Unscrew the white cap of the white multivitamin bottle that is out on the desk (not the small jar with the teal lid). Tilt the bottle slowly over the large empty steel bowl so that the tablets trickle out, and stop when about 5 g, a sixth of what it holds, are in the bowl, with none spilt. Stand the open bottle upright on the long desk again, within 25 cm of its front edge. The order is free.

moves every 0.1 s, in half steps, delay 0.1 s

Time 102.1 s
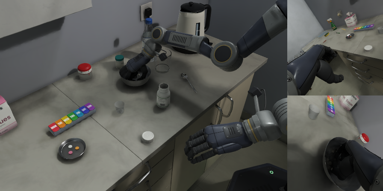C540 R486678484497600499405497469000t517535606i518557608m507543572r490541564l479539558e568622445 L535645363465593513593533514065t515493625i521414626m503413626r488413622l472411609e644646347

R501494498
R503490500
R503486500t500501500
R503484497
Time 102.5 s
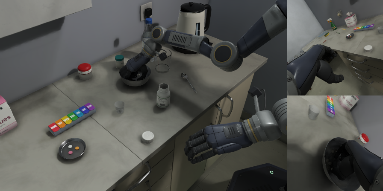C540 R486678484497600499405497469000t517535606i519557608m507543572r490541564l479539558e568622445 L535645363465593513593533514065t515493625i521414626m503413626r488413622l472411609e644646347

R501482498i500499500m500500502r500499502l500500502
R501484498m500500501r500500501l500500501
R503486500e493492496
Rt500502500i500501500m499500501r500500501l500500501
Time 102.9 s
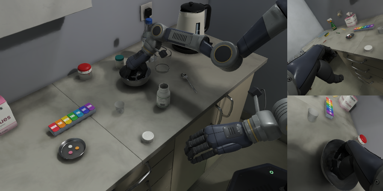C540 R486675484497600499405496469000t517535606i519556608m507543573r490540565l479539559e568622445 L535645363465593513593533514065t515493625i521414626m503413626r488413622l472411609e644646347

R501496498
Rt500501500
hold
Rt500496500i499504500
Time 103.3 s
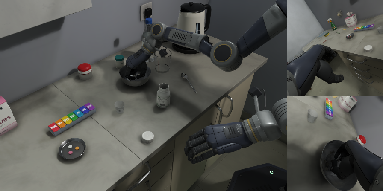C540 R486674484497600499405496469000t518537606i519557608m506543574r490540566l479539560e567621444 L535645363465593513593533514065t515493625i521414626m503413626r488413622l472411609e644646347

R503500500
R503506500
R503510500
R503512500
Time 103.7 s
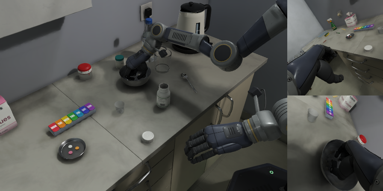C540 R486675484497600499405497469004t517533606i518561608m506543574r490540566l479539560e567621444 L535645363465593513593533514065t515493625i521414626m503413626r488413622l472411609e644646347

R501512498
R501512498
R503508500
R504506498
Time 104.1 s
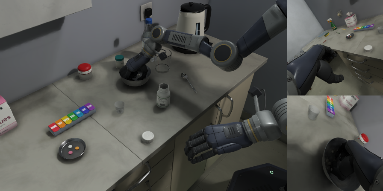C540 R486678484497600499405497469004t517533606i518561608m506543574r490540566l479539560e568621445 L535645363465593513593533514065t515493625i521414626m503413626r488413622l472411609e644646347

R503502497
hold
hold
Rt500501500i500499500
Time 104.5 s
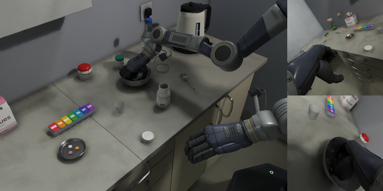C540 R486679484497600499405496469004t517533606i518561608m506543574r490540566l479539560e568622445 L535645363465593513593533514065t515493625i521414626m503413626r488413622l472411609e644646347

Rt500504500i500495500
hold
Ri500495500
Ri500495500
